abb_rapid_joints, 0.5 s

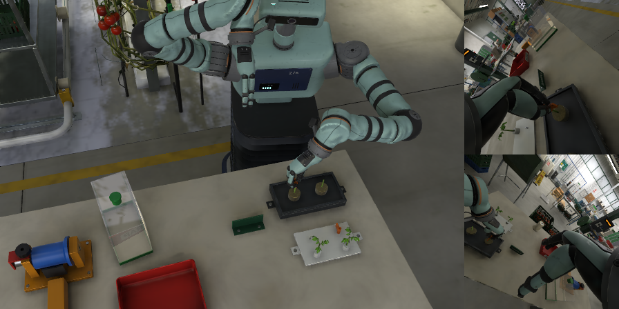R joints 148 72 -73 102 -121 127 -160, 444 -145 345, 0 0 -100, 100 0 0, 81, tips 13 -10 103, 18 89 104, 3 90 105. L joints 92 42 -46 99 106 -93 42, 545 -7 92, 1 0 -100, -52 86 0, 0, tips 12 -33 104, 18 -45 105, 3 -47 105. Torso joints 139. Camera 1305 -227 1110, -65 3 -76, 5 100 0
T_ROB_R: MoveAbsJ [147.8,71.8,-72.9,102.3,-121.0,126.5,-159.9], vmax, fine, tool0;
T_ROB_R: g_MoveTo 80.6;
T_ROB_R: Set_thumb [12.6,-10.3,103.3];
T_ROB_R: Set_index [17.8,89.0,104.3];
T_ROB_R: Set_middle [3.4,89.6,105.3];
T_ROB_L: MoveAbsJ [92.3,42.0,-46.1,98.7,105.9,-92.7,41.9], vmax, fine, tool0;
T_ROB_L: g_MoveTo 0.1;
T_ROB_L: Set_thumb [12.4,-33.3,104.2];
T_ROB_L: Set_index [17.9,-44.7,104.8];
T_ROB_L: Set_middle [3.3,-47.4,105.2];
Set_torso [138.6];

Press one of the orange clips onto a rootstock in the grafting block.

T_ROB_L: MoveAbsJ [91.8,41.8,-46.1,98.3,106.2,-92.5,41.0], vmax, fine, tool0;
T_ROB_L: g_MoveTo 0.0;
T_ROB_L: Set_thumb [13.4,-48.3,98.2];
T_ROB_L: Set_index [16.9,-36.7,101.8];
T_ROB_L: Set_middle [4.3,-38.4,101.2];
